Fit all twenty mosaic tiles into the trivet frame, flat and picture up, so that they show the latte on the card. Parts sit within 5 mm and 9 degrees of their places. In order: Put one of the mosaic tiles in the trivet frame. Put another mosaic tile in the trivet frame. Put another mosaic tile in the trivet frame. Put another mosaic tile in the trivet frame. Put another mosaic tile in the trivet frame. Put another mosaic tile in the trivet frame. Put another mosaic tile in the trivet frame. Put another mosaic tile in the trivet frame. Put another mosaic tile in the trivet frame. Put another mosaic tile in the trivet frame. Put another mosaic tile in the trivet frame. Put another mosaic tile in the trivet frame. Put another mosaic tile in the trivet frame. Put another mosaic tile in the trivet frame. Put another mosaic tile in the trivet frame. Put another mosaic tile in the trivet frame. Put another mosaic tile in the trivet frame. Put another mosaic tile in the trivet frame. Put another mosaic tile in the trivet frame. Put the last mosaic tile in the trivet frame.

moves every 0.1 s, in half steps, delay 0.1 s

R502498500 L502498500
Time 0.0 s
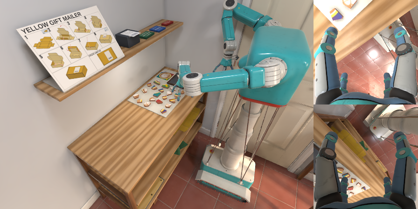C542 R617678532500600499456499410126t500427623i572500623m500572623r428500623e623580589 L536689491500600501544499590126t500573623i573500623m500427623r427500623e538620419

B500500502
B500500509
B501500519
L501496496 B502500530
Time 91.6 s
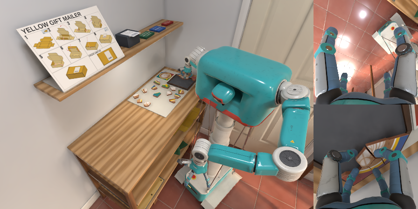C542 R558727607495597524539480590049t500469623i531500623m500531623r469500623e603685536 L539709353499600500436499577126t500573623i573500623m500427623r427500623e606641326

R418488444498452488500
R403494434498442486500i501500500m500501500
R396498429496438486500
R397498427496436486500
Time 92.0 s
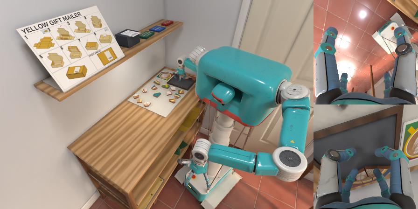C542 R539725594495598521501479598053t500467623i533500623m500533623r467500623e600686539 L539709353499600500436499577126t500573623i573500623m500427623r427500623e606641326

R397498427494436487500
R396498429494438487500
R396498429494438489500
R396498429493436491500e422494549
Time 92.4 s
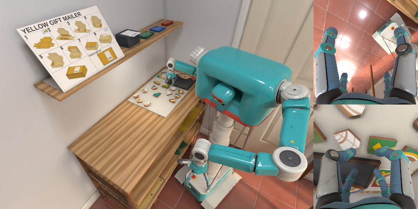C542 R516726578497599516454484588053t500466623i533500623m500533623r467500623e588687547 L539709353499600500436499577126t500573623i573500623m500427623r427500623e606641326

R398498429493436491500e417482555
R398498429493438491500e409470560
R398498429493438493500e399474546
R398498429493436495500
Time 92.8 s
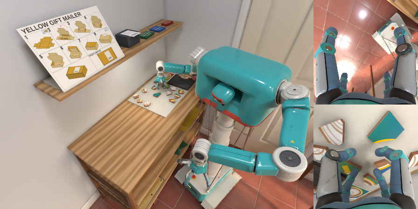C542 R494726563498599510418493557053t500466623i533500623m500533623r467500623e570684559 L539709353499600500436499577126t500573623i573500623m500427623r427500623e606641326

R397496427493436495500
R396498427493436495500
R396504429494436497500
R400510431494438497500
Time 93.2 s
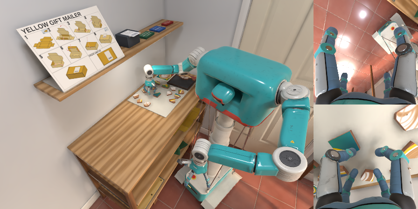C542 R471726547499600504401498513053t500466623i533500623m500533623r467500623e545681561 L539709353499600500436499577126t500573623i573500623m500427623r427500623e606641326

R409518437496444499500
R422524446496452501500
R447522463496466501500
R469514478498480500500
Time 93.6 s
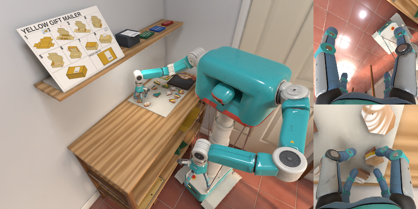C542 R453731533499600501404500474053t500466623i533500623m500533623r467500623e524679554 L539709353499600500436499577126t500573623i573500623m500427623r427500623e606641326

R487506490
R497500496500498500500
hold
R502498502
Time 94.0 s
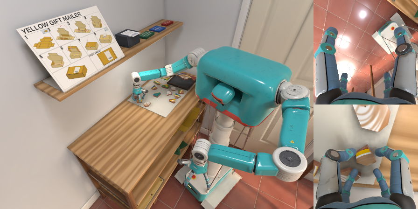C542 R450732531500600501405500468053t500466623i533500623m500533623r467500623e520679551 L539709353499600500436499577126t500573623i573500623m500427623r427500623e606641326

hold
hold
R502508502
R504516501498500500500
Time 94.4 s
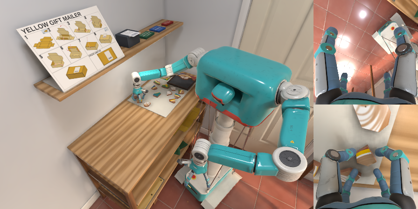C542 R450732531500600500405500468053t500466623i533500623m500533623r467500623e520679551 L539709353499600500436499577126t500573623i573500623m500427623r427500623e606641326

R504518501
R502512500t500504500i496500500m500496500r503500500
R500506500t500505500m500495500r504500500
Rt500505500i496500500m500495500
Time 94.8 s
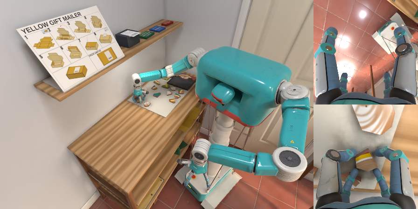C542 R450736531500600500405500468050t500469623i531500623m500532623r468500623e521680550 L539709353499600500436499577126t500573623i573500623m500427623r427500623e606641326

Rt500505500i496500500m500495500r504500500
Rt500505500i496500500m500495500r504500500
Rt500501500i496500500m500499500
Rt500499500i496500501r504500501
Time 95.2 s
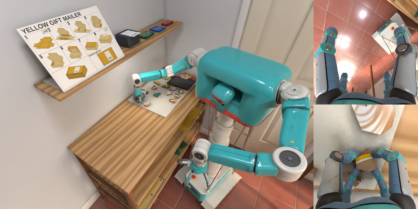C542 R450736532500600500405499468042t500473624i527500623m500528624r473500623e521680550 L539709353499600500436499577126t500573623i573500623m500427623r427500623e606641326

Ri496500500m500500499
Ri495500500r502500500
Rt500505498i494500498m500493498r505500498
Rt500512496i486500494m500484495r514500494
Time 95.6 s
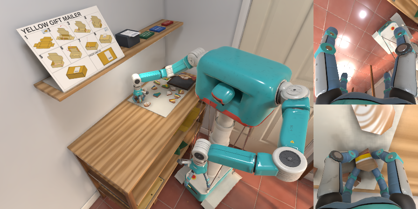C542 R450736531500600500405499468044t500472624i525500624m500528623r474500624e521680550 L539709353499600500436499577126t500573623i573500623m500427623r427500623e606641326

Rt500517494i478500489m500477491r522500490
Rt500517493i477500488m500477490r523500489
Ri478500489
R500496500
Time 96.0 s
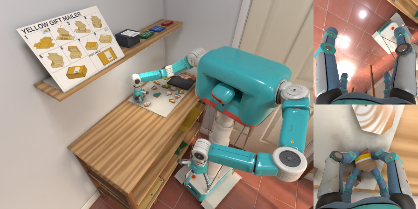C542 R450736532500600500405499468039t500474623i522500623m500525622r476500623e521680550 L539709353499600500436499577126t500573623i573500623m500427623r427500623e606641326

R500486502
R502474502
R509462507
R520456513
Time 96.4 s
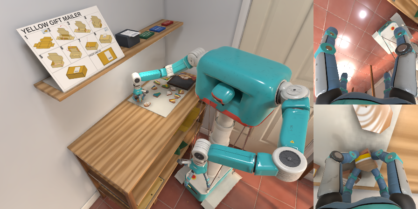C542 R451733532499600500405499468039t500474623i523500623m500525622r476500623e521679551 L539709353499600500436499577126t500573623i573500623m500427623r427500623e606641326

R544460526502498500500
R566470540504496499500
R588482555504496499500
R605492563504498497500
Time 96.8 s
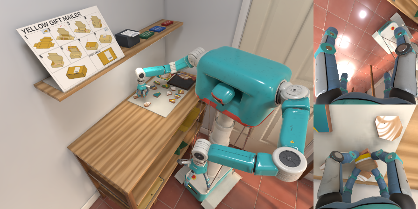C542 R461726538499600502406500466039t500474623i523500623m500525622r476500623e528677558 L539709353499600500436499577126t500573623i573500623m500427623r427500623e606641326

R612498568506498497500e611486544
R612498568506496499500e614482537
R610498568508496499500e615474531
R610498568508496497500
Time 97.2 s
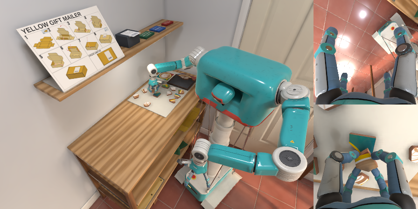C542 R485726553500600506407502464039t500474623i523500623m500525622r476500623e552673569 L539709353499600500436499577126t500573623i573500623m500427623r427500623e606641326

R610498568508496497500
R612498566508496497500
R610498566508496497500e615478485
R610498566508496499500e617510452
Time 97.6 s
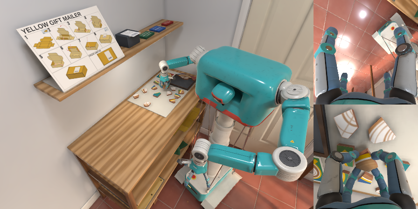C542 R506726566502599511408506462039t500474623i522500623m500525622r476500623e576665573 L539709353499600500436499577126t500573623i573500623m500427623r427500623e606641326

R610498566508496499500i479499490r521499490e612530429
R610498566508496497500e598534418
R610498566508496497500e581532415
R610500566508496497500i479499490r521499490e565530413
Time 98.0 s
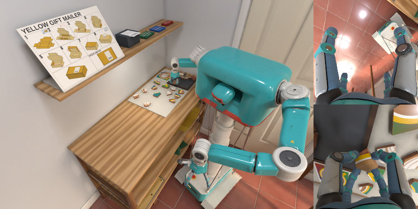C542 R532725582502598518409509459039t500474623i523500623m500525622r476500623e600669559 L539709353499600500436499577126t500573623i573500623m500427623r427500623e606641326

R610502568508496497500i479499490r521499490e547532415
R608506566506496497500i479499490r521499490e530532423
R596508558504496497500i479499490r521499490e514532438
R583510549504496497500i479499490r521499490e509518459
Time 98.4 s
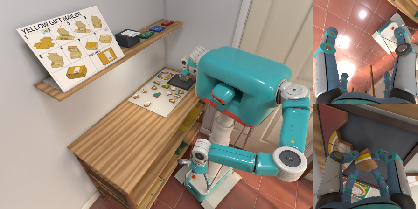C542 R556726597503597522410513458039t500474623i523500623m500525622r476500623e611675541 L539709353499600500436499577126t500573623i573500623m500427623r427500623e606641326

R559510535504496497500i479498490r521498490e509504479
R535506522i479498490r521498490
R515502510i479498490m500478490r521498490
Ri479498490r521498490
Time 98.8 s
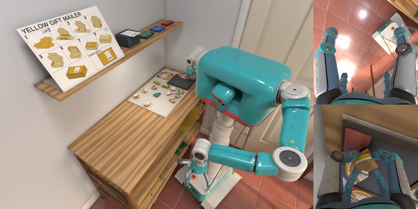C542 R567728604504597524411515456039t500474623i523500623m500525622r476500623e613677536 L539709353499600500436499577126t500573623i573500623m500427623r427500623e606641326

Rt500517492i479498490r521498490
Ri479498490r521498490
Ri479498490r521498490
Ri479498490r521498490
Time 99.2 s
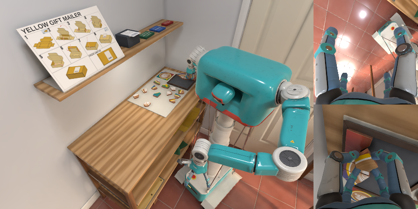C542 R567729604504597524411515456038t500474623i523500623m500525622r476500623e613677536 L539709353499600500436499577126t500573623i573500623m500427623r427500623e606641326

Rt500517493i479498490r521498490
R498498500i479498490r521498490
Ri479498490r521498490
Ri479498490r521498490
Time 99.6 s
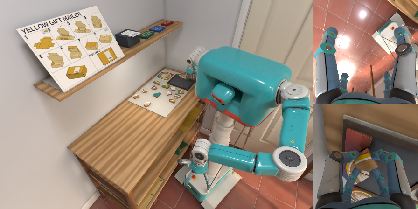C542 R567728604504597524411515456038t500474623i523500623m500525622r476500623e613677536 L539709353499600500436499577126t500573623i573500623m500427623r427500623e606641326

Ri479498490r521498490
Ri479498490r521498490
R500498498500502500500i479498490r521498490
R499498494499504496500i479498490r521498490
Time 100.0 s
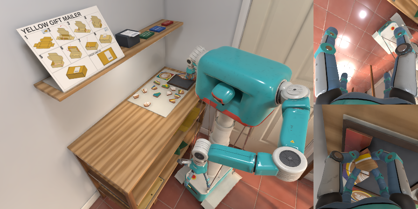C542 R567729604504597524411515456038t500474623i523500623m500525622r476500623e613677536 L539709353499600500436499577126t500573623i573500623m500427623r427500623e606641326

R499500494499506496500i479498490r521498490
R500504498i479498490r521498490
R500508500i479498490m500478489r521498490
R500510500i479498490r521498490
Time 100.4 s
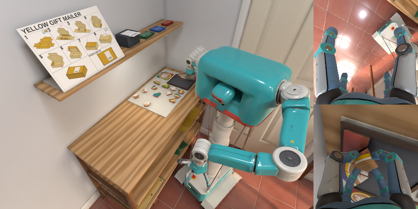C542 R567729603507597524410516459038t500474623i523500623m500525622r476500623e612678536 L539709353499600500436499577126t500573623i573500623m500427623r427500623e606641326

R500510500i479497490r521497490
R500510500i479497490r521497490
R500510500i479497490r521497490
R502506502i480497490r521497490
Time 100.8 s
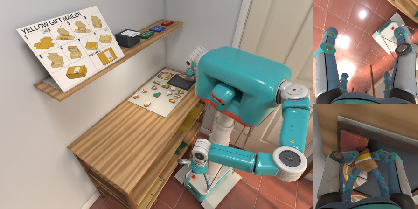C542 R567732603507597524410516459038t500474623i523500623m500525622r476500623e611678536 L539709353499600500436499577126t500573623i573500623m500427623r427500623e606641326

R503502504i480497490r521497490
R501500506t500509497i489498496m500488496r511498496
Rt500501500i499500500m500499500r500500501
Rt500499500i501500500m500501500r499500500
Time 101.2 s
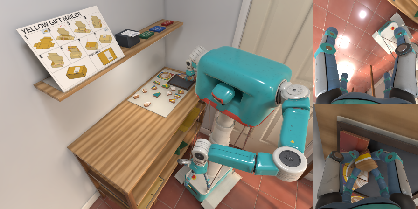C542 R567733604507597524410516459039t500473623i523500623m500526623r476500623e611679536 L539709353499600500436499577126t500573623i573500623m500427623r427500623e606641326

Rt500498500i502500500m500502500r497500500
Rt500497499i503500499m500503499r496500499
Rt500497500m500503500r497500500
Rt500498500m500502500r497500500
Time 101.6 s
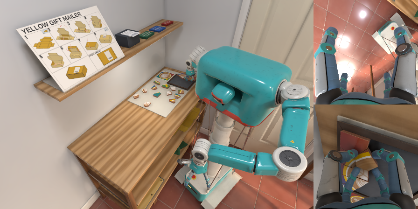C542 R567733604507597524410516459045t500470623i526500623m500529622r472500623e611679536 L539709353499600500436499577126t500573623i573500623m500427623r427500623e606641326

Ri505500500r497500500
hold
Rm500501501
hold
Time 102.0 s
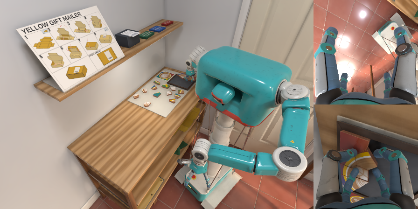C542 R567733604507597524410516459048t500469623i530500623m500530623r469500623e611679536 L539709353499600500436499577126t500573623i573500623m500427623r427500623e606641326

Rm500501500
hold
R500494500
R500486500
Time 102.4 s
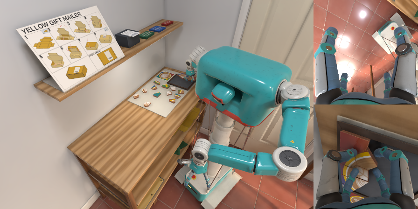C542 R567733604507597524410516459049t500468623i531500623m500531623r469500623e611679536 L539709353499600500436499577126t500573623i573500623m500427623r427500623e606641326

R497478496
R491470491500502500500
R473470477498508502500t500494500i506500500m500506500r494500500
R448474458499514504500
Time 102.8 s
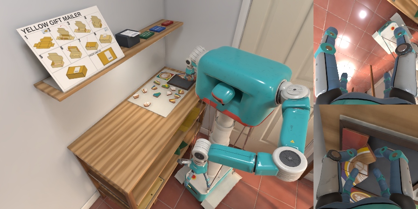C542 R566728602507597524410516460050t500468623i531500623m500531623r469500623e612678536 L539709353499600500436499577126t500573623i573500623m500427623r427500623e606641326

R425484439497520504500e465536493
R407492424497524506500e448550491
R398496417495528507500e438554490 L500498500
R396498413495528507500e428554489
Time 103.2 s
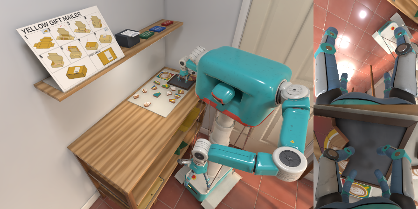C542 R548726588506598521404511474061t500463623i537500623m500537623r463500623e605684535 L539709353499600500436499577126t500573623i573500623m500427623r427500623e606641326

R394498413495528509500e429542499
R394498413493528509500e438522522
R396498415491528507500e439508540
R398498415491530507500e431504545
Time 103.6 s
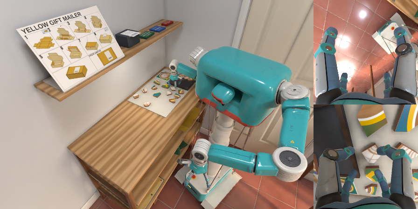C542 R525726569504599515400505495061t500463623i537500623m500537623r463500623e591693536 L539709353499600500436499577126t500573623i573500623m500427623r427500623e606641326

R398498415493530505500e421502545
R396498413493530505500e411500542
R396498413491530505500e404496537
R396498415491530507500e397494530
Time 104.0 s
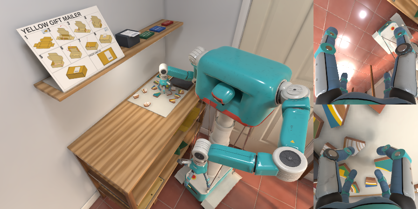C542 R503726550503600509401501516061t500463623i537500623m500537623r463500623e573693546 L539709353499600500436499577126t500573623i573500623m500427623r427500623e606641326

R396502415493530505500e392490522
R396508413493530505500e389484513
R402516418495528505500e396480506
R414522429494524503500e407480498
